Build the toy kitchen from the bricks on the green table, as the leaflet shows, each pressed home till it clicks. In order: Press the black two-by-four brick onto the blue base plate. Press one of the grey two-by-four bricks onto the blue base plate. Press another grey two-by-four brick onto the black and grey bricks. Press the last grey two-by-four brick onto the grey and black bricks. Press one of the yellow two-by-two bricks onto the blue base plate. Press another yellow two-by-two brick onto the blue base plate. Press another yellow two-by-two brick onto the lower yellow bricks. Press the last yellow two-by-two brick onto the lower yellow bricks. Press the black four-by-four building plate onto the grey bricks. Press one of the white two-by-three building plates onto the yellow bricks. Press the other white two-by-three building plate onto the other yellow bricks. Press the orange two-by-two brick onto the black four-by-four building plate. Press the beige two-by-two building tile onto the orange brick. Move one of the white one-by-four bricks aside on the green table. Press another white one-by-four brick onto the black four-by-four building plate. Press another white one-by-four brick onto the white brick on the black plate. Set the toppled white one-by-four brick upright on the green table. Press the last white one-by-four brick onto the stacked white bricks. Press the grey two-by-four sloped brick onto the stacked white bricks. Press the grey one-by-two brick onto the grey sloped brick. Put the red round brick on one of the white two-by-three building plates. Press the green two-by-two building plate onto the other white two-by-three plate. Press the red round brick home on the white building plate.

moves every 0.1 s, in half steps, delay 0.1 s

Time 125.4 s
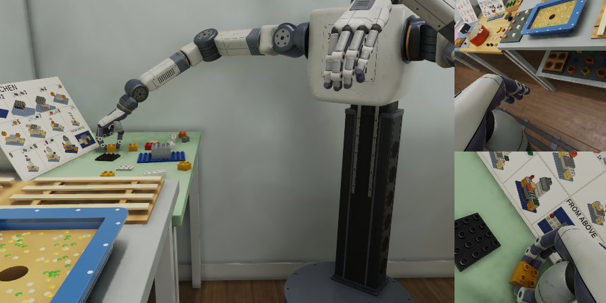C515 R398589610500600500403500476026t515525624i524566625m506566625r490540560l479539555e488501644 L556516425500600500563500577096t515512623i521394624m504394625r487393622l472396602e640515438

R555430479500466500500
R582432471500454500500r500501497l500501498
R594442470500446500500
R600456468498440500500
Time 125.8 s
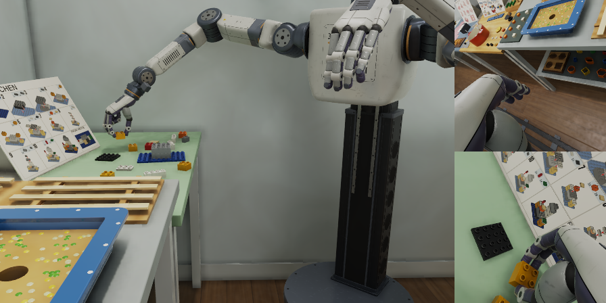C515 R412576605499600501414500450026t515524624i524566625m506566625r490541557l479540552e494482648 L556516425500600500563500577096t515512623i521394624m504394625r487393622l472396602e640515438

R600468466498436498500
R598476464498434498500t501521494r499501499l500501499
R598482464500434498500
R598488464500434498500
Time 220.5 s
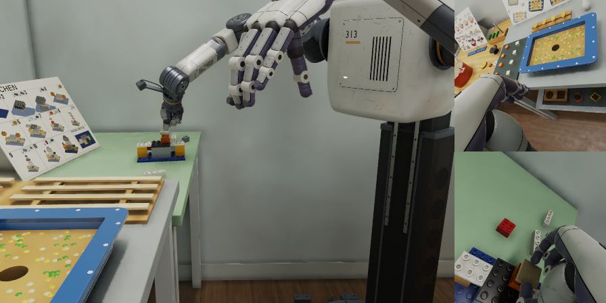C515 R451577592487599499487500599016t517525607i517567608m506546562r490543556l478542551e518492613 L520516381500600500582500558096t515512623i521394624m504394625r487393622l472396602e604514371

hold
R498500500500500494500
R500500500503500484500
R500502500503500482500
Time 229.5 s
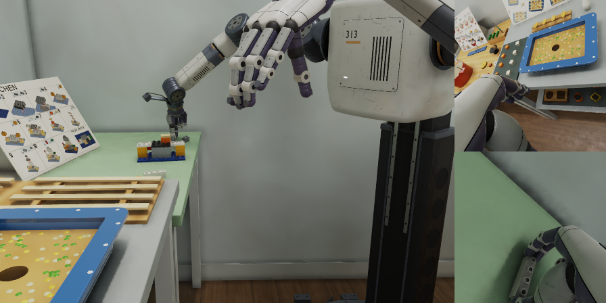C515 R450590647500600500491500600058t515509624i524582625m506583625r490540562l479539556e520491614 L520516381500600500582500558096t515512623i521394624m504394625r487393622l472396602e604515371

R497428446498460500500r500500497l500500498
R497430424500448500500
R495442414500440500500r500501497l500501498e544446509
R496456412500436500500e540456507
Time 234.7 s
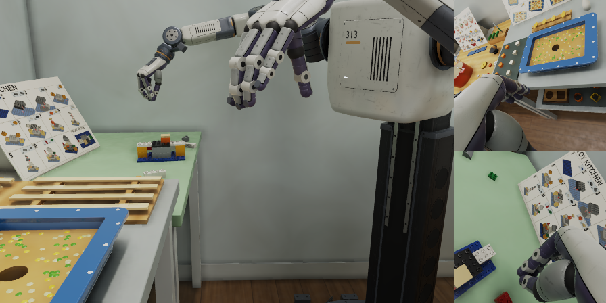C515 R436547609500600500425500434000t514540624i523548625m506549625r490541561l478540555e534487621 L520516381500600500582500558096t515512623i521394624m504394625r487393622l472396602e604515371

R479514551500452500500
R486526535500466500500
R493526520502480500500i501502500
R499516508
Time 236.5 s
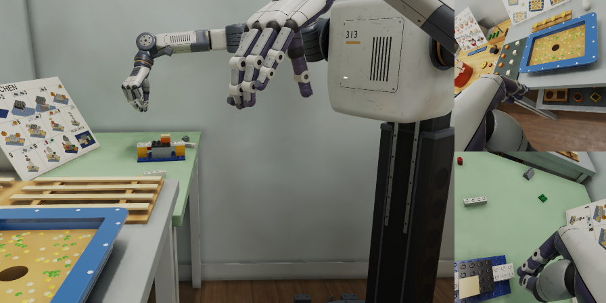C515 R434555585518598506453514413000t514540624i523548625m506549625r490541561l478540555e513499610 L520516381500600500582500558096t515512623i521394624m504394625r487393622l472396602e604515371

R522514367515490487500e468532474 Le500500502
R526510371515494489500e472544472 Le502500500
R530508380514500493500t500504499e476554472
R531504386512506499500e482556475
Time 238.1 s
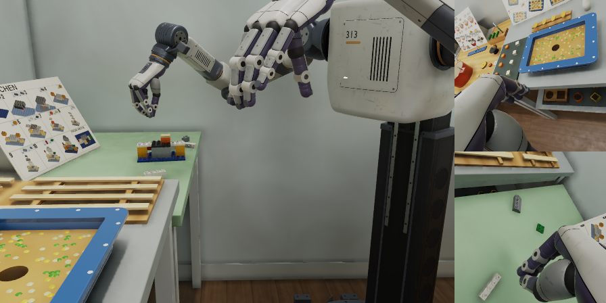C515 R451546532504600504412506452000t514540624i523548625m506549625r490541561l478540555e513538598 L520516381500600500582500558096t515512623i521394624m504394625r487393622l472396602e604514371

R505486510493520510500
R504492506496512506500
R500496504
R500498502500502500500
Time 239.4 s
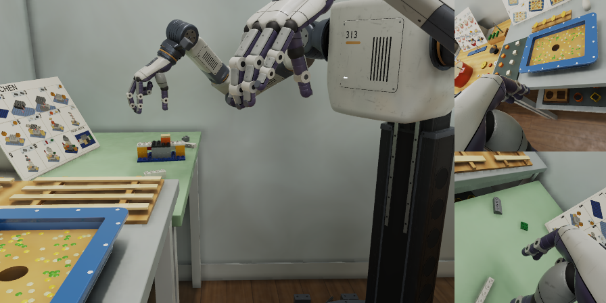C515 R451543534500600500408500461077t515499625i526588629m507594626r490540565l479539559e515541598 L520516381500600500582500558096t515512623i521394624m504394625r487393622l472396602e604514371

Ri498510497
Ri499508497
R500506500t501500500i500505497
R500514500
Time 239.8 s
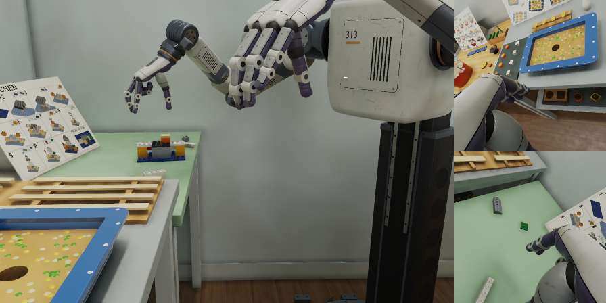C515 R451544534500600500408500461086t515496624i524595627m506597625r490540566l479539559e515541598 L520516381500600500582500558096t515512623i521394624m504394625r487393622l472396602e604514371

R500522500
R500528500
R500534500
R500538500
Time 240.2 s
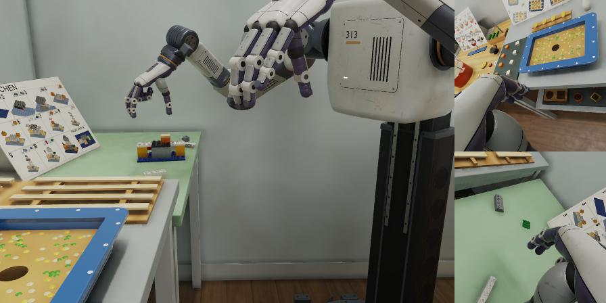C515 R451549534500600500408500461086t515496624i524597625m506597625r490540566l479539559e518544598 L520516381500600500582500558096t515512623i521394624m504394625r487393622l472396602e604514371

R500538500
R500540500
R500540500
R500540500
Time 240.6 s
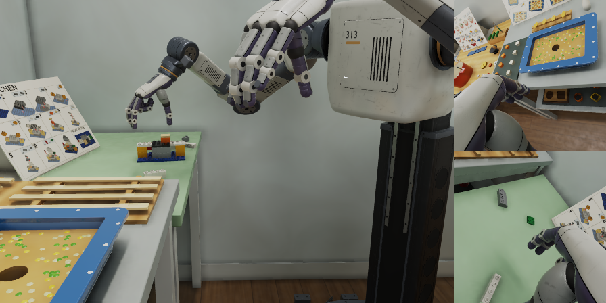C515 R451558534500600500408500461086t515496624i524597625m506597625r490540566l479539559e521548598 L520516381500600500582500558096t515512623i521394624m504394625r487393622l472396602e604514371

R500538500
R500540500
R500540500
R500540500502500500500
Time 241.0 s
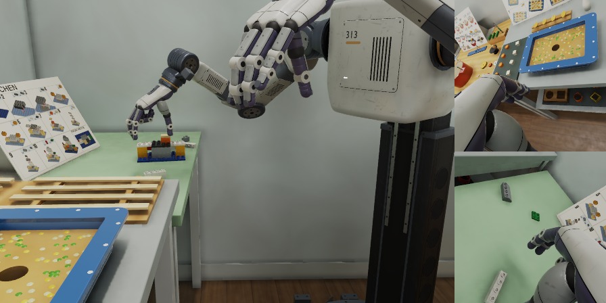C515 R451565534500600500408500461086t515496624i524597625m506597625r490540566l479539559e525551598 L520516381500600500582500558096t515512623i521394624m504394625r487393622l472396602e604514371

R500540500
R500540500
R502540500
R502538500
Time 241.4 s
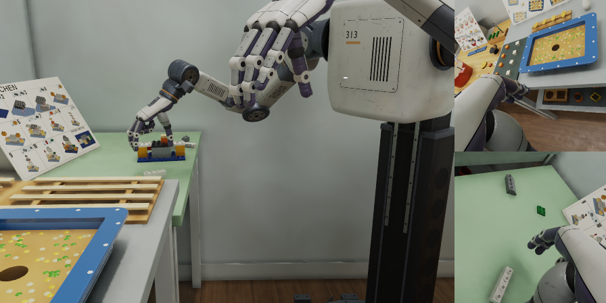C515 R451573534500600501408500461086t515496624i524597625m506597625r490540566l479539559e528554598 L520516381500600500582500558096t515512623i521394624m504394625r487393622l472396602e604514371

R500538500
R500534500
R500530500
R500528500
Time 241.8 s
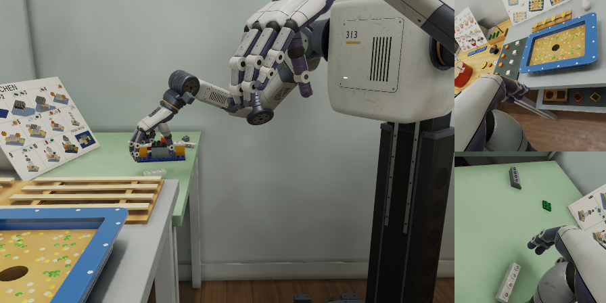C515 R451580534500600501408500461086t515496624i524597625m506597625r490540566l479539559e531556597 L520516381500600500582500558096t515512623i521394624m504394625r487393622l472396602e604514371

R500524500
R500522500
R500518500
R500514500
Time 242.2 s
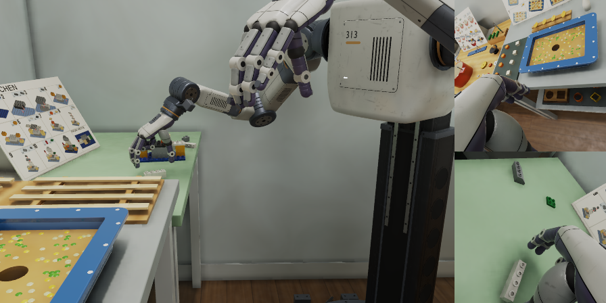C515 R451584534500600501408500461086t515496624i524597625m506597625r490540566l479539559e533558596 L520516381500600500582500558096t515512623i521394624m504394625r487393622l472396602e604514371

R500508500
hold
hold
R500502500t500502500i500497500m500499500
R500510500500498500500t500506500i500493500m500495500
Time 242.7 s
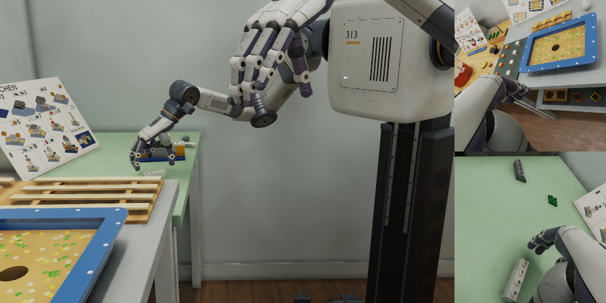C515 R451585534500600501408500461085t515496624i524597625m506597625r490540566l479539559e533558596 L520516381500600500582500558096t515512623i521394624m504394625r487393622l472396602e604514371

R500518500
R500522500t500506500i500493500m500495500
R500522500t500505500i500493500m500495500
R500520500t500506500i500493500m500495500
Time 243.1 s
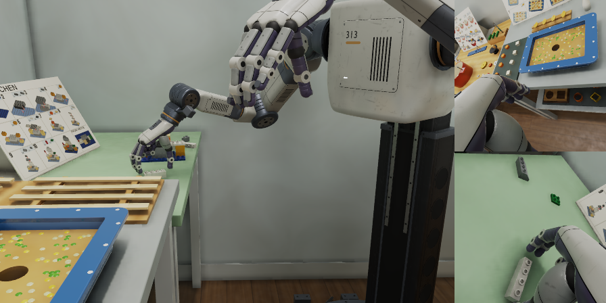C515 R451589534500600501408500460072t515503624i524589625m506592625r490540566l479539559e534559596 L520516381500600500582500558096t515512623i521394624m504394625r487393622l472396602e604514371

R500514500t500505500i500494500m500495500
R500508500t500505500i500494500m500495500
Rt499500500i500499500m500495500
Rm500495500
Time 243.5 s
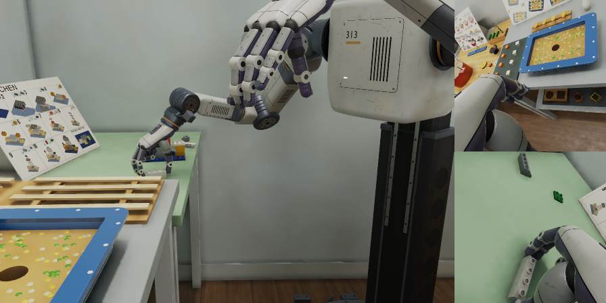C515 R451591534500600500408500460062t515507624i524583625m506585625r490540566l479539559e535559596 L520516381500600500582500558096t515512623i521394624m504394625r487393622l472396602e604514371

Rm500495500
Rt500505500i500498500m500499500
Rt501513500i499494500m500497499r500501498l500500498
Rt501520499i499491500m500494499r500500497
Rt501521498i499490499m500491498l501500497
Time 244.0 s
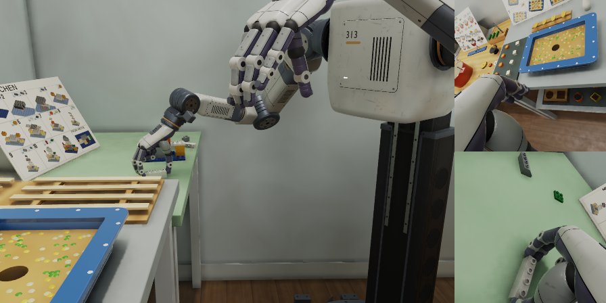C515 R451591534500600501408500460059t515509624i524582625m506583625r490540564l479539558e535559596 L520516381500600500582500558096t515512623i521394624m504394625r487393622l472396602e604514371

Ri499489499m500490498r500500497
R500490502r500500497l501501498
R500468504l500500498
R499446518500504500500r500500497l500500498
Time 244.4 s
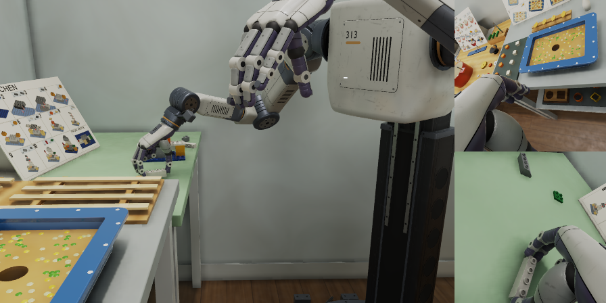C515 R451589534500600501408500460058t515509624i524582625m506583625r491540561l479540555e534559596 L520516381500600500582500558096t515512623i521394624m504394625r487393622l472396602e604514371

R495432540500508500500
R496434564500512500500r500500497l500501498
R495442584498516500500
R494456596500516500500
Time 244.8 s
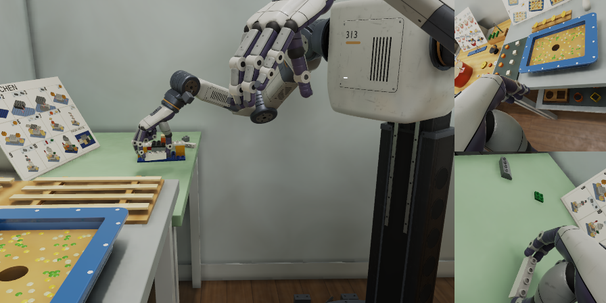C515 R450576545500600500405500468058t515509624i524582625m506583625r491540558l479540553e535554601 L520516381500600500582500558096t515512623i521394624m504394625r487393622l472396602e604514371

R494468600500516498500r499501499l500501498
R494480600500516498500
R493488604500518500500
R496498602500516500500r500501499l500501499
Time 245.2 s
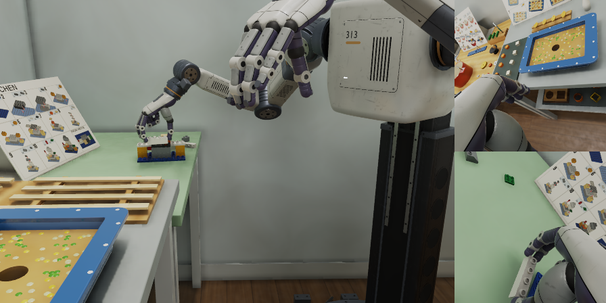C515 R449571565500600499402500479058t515509624i524582625m506583625r490541557l478541551e541553605 L520516381500600500582500558096t515512623i521394624m504394625r487393622l472396602e604514371

R496508596500514500500
R495520576502510500500
R497530548502506500500r500502499
R499526522
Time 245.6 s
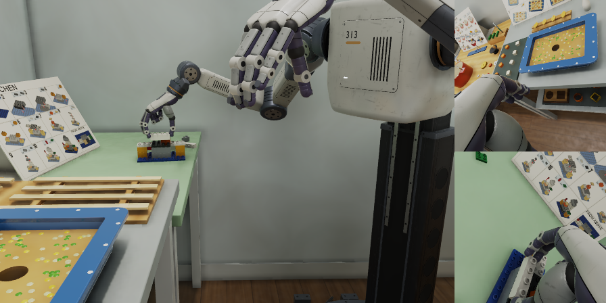C515 R448575581500600499401500486058t515509624i524582625m506583625r490543556l478542550e546554606 L520516381500600500582500558096t515512623i521394624m504394625r487393622l472396602e604514371

R500516506
hold
hold
R500500500
hold
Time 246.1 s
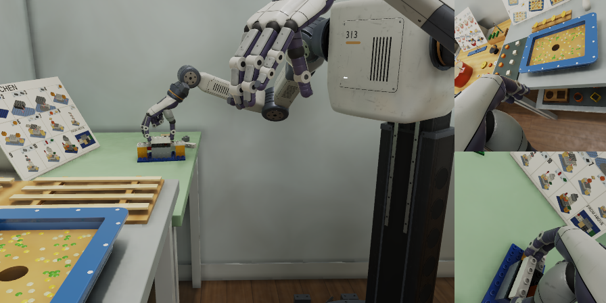C515 R448576582500600500401500486058t515509624i524582625m506583625r490543555l478542550e547554606 L520516381500600500582500558096t515512623i521394624m504394625r487393622l472396602e604514371

R500502500502500500500
R500504498504500500500
R500506498
R500508500
hold
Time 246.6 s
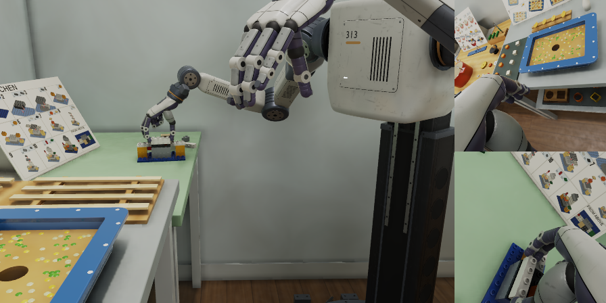C515 R448578581500600501401500486058t515509624i524582625m506582625r490543555l478542550e547554606 L520516381500600500582500558096t515512623i521394624m504394625r487393622l472396602e604514371

hold
R500504500t502523497i499487499m500489498
R500508500t502529495i498485498m500486497
R500514500t502530495i498484498
R500518500
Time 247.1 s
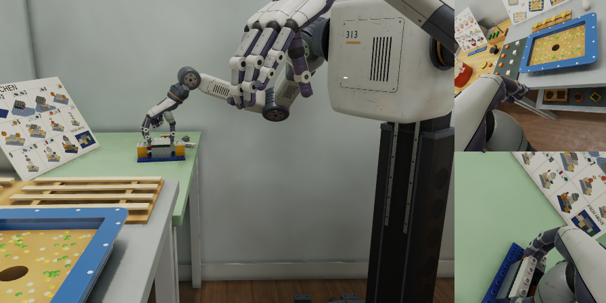C515 R448578581500600501401500486058t515509624i524582625m506582625r490543555l478542550e547555606 L520516381500600500582500558096t515512623i521394624m504394625r487393622l472396602e604514371

R500522502
R500522502
R500522502
R500524500
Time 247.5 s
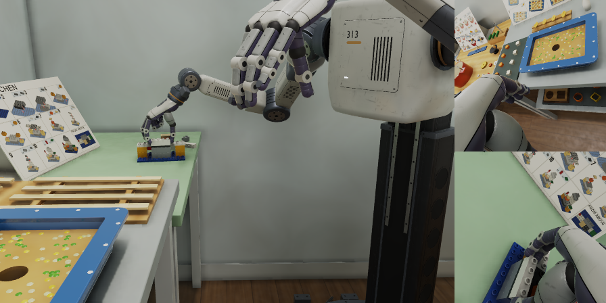C515 R448579581499600502401499486057t515509624i524581625m506582625r490543555l478542550e548555605 L520516381500600500582500558096t515512623i521394624m504394625r487393622l472396602e604514371

R500526502
hold
hold
hold
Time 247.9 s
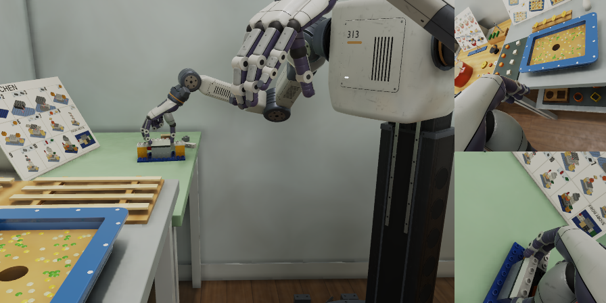C515 R448579581499600502401500486054t514510624i524575625m506582624r490543555l478542550e548555605 L521516381500600500582500558096t515512623i521394624m504394625r487393622l472396602e604514371

Rt503530495i498494499m500485497
hold
R498506502500500500500t502515499i499497500m500492499
R498508504t500499500i500499500m500499500
R500510504t500497500i500502500m500501500
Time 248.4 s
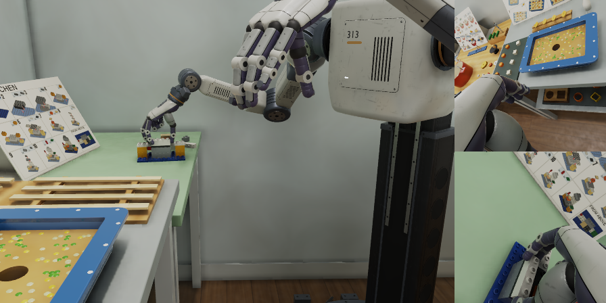C515 R448579581499600502401500485054t514509624i524574625m505583625r490543555l478542550e548555605 L520516381500600500582500558096t515512623i521394624m504394625r487393622l472396602e604515371

Rt500496500i500504500m500504500
R502502500t500491500i500517500m501510500r500499502l500499501
Rt501487500i499523500m501518500r500496503l501498505
R500486502500504500500t501491500i499522499m501513500r500499505l500498504
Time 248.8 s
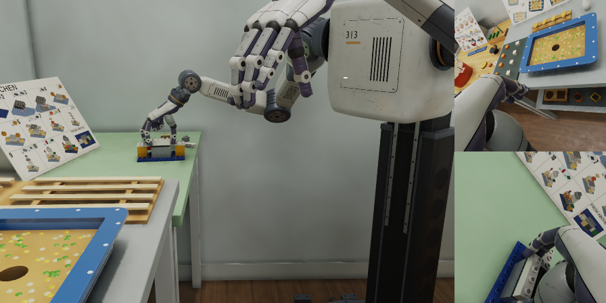C515 R448580581499600502401500485077t514500624i524590625m506594625r490542557l478541552e548555605 L520516381500600500582500558096t515512623i521394624m504394625r487393622l472396602e604514371

R500464506500508500500i499509500m500503500r500499504l501498506
R500454524500520500500i500501500r500500506
R503458550498540500500i500497501l501500504
R506476568498554500500r500500504l500500502
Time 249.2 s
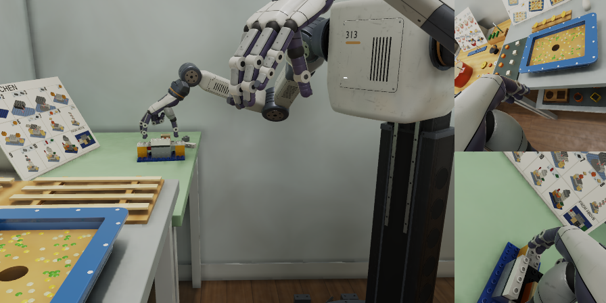C515 R448573586500600501400500500087t515496624i524598625m506598625r490540564l479539558e547554606 L520516381500600500582500558096t515512623i521394624m504394625r487393622l472396602e604514371

R505488572500560500500
R506498566500560500500l500500501
R506504561500560500500
R504508558500560500500
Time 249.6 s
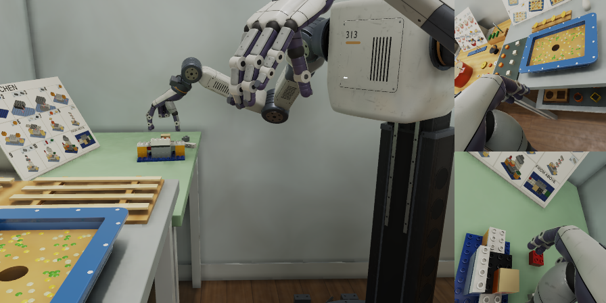C515 R449572600500600500408500540087t515496624i524597626m506598625r490540566l479539560e547556604 L520516381500600500582500558096t515512623i521394624m504394625r487393622l472396602e604514371

R504512558502560498500e486502493
R504518558502560498500e484502493
R504522558500560500500e483504491
R504530558500560500500
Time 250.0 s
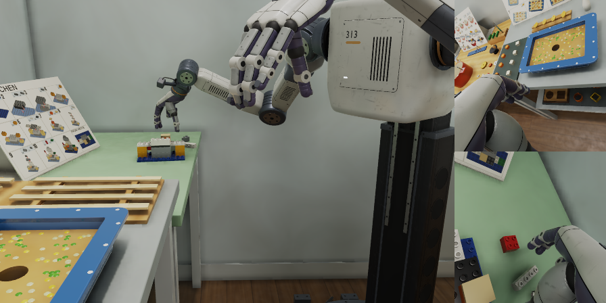C515 R450575612500600500433500574087t515496624i524597626m506598625r490541566l479539560e544557602 L520516381500600500582500558096t515512623i521394624m504394625r487393622l472396602e604514371

R504542558500560500500
R505550546502550500500
R504552528502534500500
R501538512502520500500
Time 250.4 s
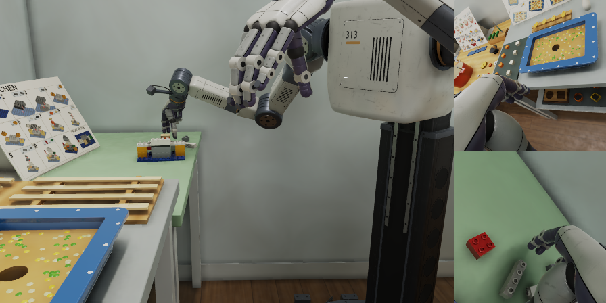C515 R451584621500600500462500592087t515496624i524597626m506598625r490541566l479539560e541560598 L520516381500600500582500558096t515512623i521394624m504394625r487393622l472396602e604514371

R500520502
R500506500
hold
hold
R498508500t500506500i500496499m500494500
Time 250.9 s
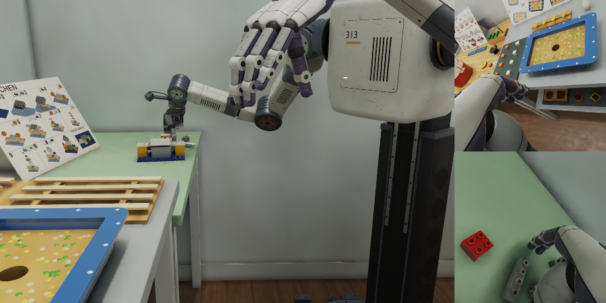C515 R451586621500600500465500594087t515496624i524597626m506598625r490541566l479539560e541561597 L520516381500600500582500558096t515512623i521394624m504394625r487393622l472396602e604514371

R498516498
R498520498t500506500i500496500m500494500
R498518500t500506500i500493500m500495500
R498516500t500506500m500495500
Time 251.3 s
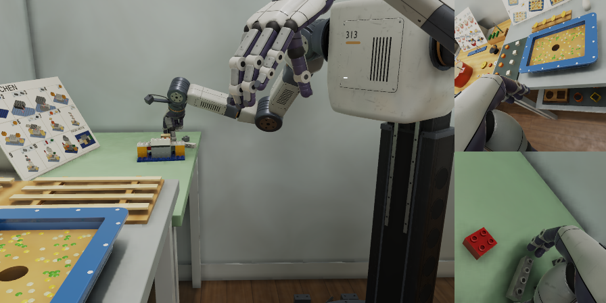C515 R451590621500600500465500594073t515503624i523591625m506590625r490541566l479539560e541561597 L520516381500600500582500558096t515512623i521394624m504394625r487393622l472396602e604514371

R500512500t500505500i500495500m500495500
Rt500505500i500494500m500495500
Rt500505500i500494500m500495500
Rt501500500i500495500m500495500
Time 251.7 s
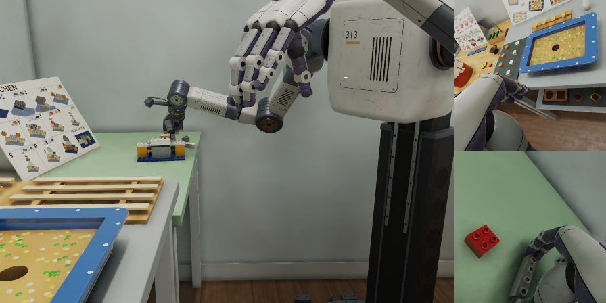C515 R451591621500600500465500594061t515508624i524584625m506585625r490541566l479539560e541562596 L520516381500600500582500558096t515512623i521394624m504394625r487393622l472396602e604514371

Rt500503500i500499500m500499500
Rt501512500i500496500m500497500r500500498l500500498
Rt501520499i500493500m500495499r500500497
Rt501521498i499491500m500492499l501500497
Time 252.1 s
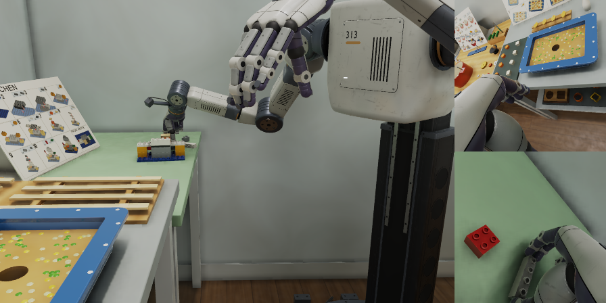C515 R451591621500600500465500594059t515510625i524584625m506584625r490541564l479539558e541562596 L520516381500600500582500558096t515512623i521394624m504394625r487393622l472396602e604514371

Ri499489499m500490498r500500497
Rr500500497l501501497
R500488500500496500500
R500466498500490500500r500500497l500500498
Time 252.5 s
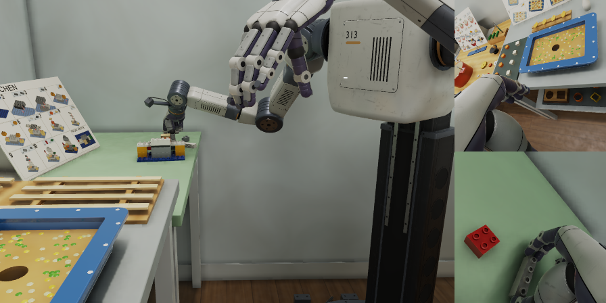C515 R451591621500600500464500593058t515510624i524583625m506584625r490540561l479540555e541562596 L520516381500600500582500558096t515512623i521394624m504394625r487393622l472396602e604514371

R499442488500476500500l500500498e508480525
R498428474500458500500r500501497l500500498
R499430460500444500500
R497440452500440500500r499501498l500501498
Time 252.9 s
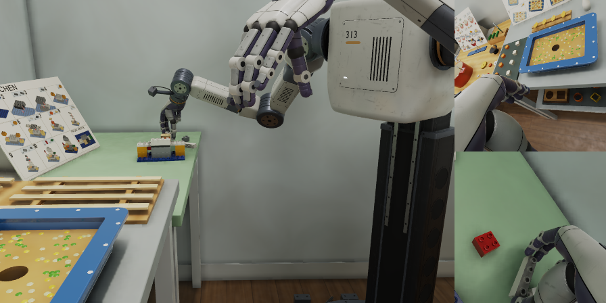C515 R450577615500600501438499578058t515510624i524583625m506583625r491541558l479540553e544558601 L520516381500600500582500558096t515512623i521394624m504394625r487393622l472396602e604514371

R495454448500440498500
R493462445500440498500
R496470442500440500500t500520498r500501499l500501499
R496474440498440500500
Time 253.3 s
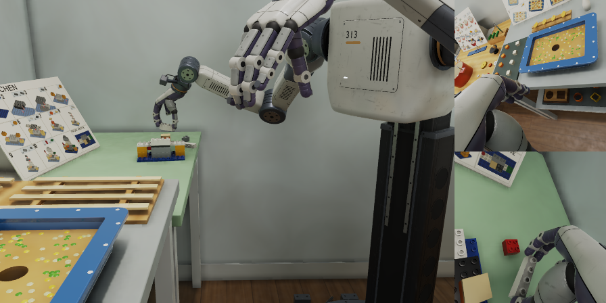C515 R450569604500600502411499546058t515510624i524583625m506583625r490542556l478541551e546555604 L520516381500600500582500558096t515512623i521394624m504394625r487393622l472396602e604514371

R496480436498440500500e505486514
R494484434500440500500
R495494428500442500500
R493502421500444500500
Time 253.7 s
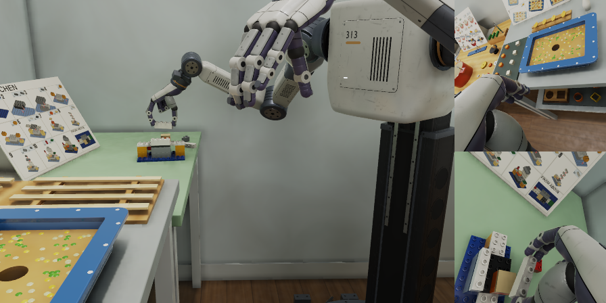C515 R449567592500600502401500512058t514510625i524583625m506583625r490542556l478542551e546553607 L520516381500600500582500558096t515512623i521394624m504394625r487393622l472396602e604514371

R494516432498452500500
R497526454498466500500
R500528476498482500500
R501516492
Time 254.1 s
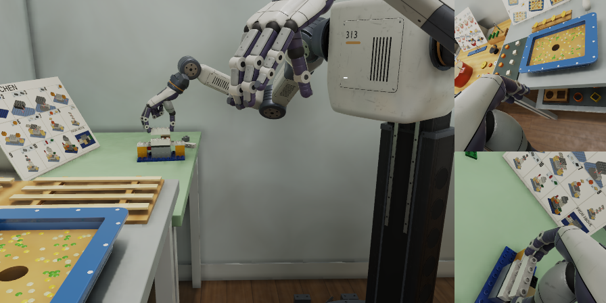C515 R448571582500600502401500486058t514510625i524583625m506583625r490542556l478542551e545553607 L520516381500600500582500558096t515512623i521394624m504394625r487393622l472396602e604514371

R500506498500498500500
hold
hold
R498504504500504500500t502520498m500491499r500501500
R498506506500508500500
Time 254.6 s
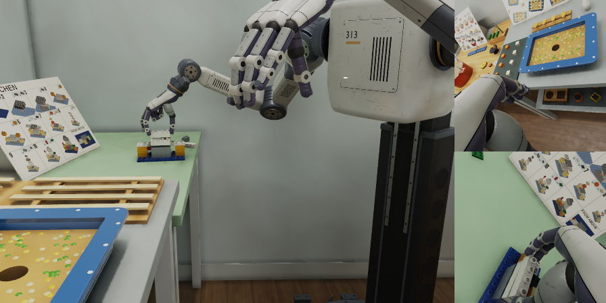C515 R448571581500600502401500485058t514510625i524583625m506583625r490542556l478542551e545553606 L520516381500600500582500558096t515512623i521394624m504394625r487393622l472396602e604514371

R498510504
R500508500
hold
hold
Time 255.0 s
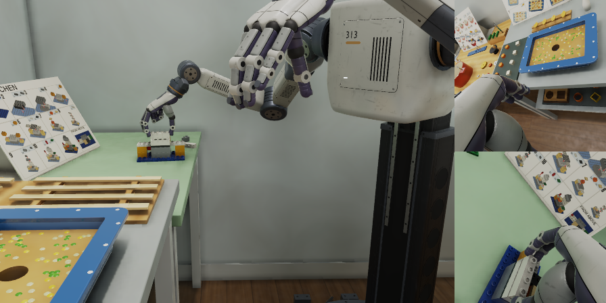C515 R448573582500600502401500489058t515510625i524583625m506583625r490543556l478542551e546554606 L520516381500600500582500558096t515512623i521394624m504394625r487393622l472396602e604514371

R500506500t502528496i498486499m500487498
R500512500t503530494i498485498m500486497
R500516500t503531494i498484498m500485497
R500520500
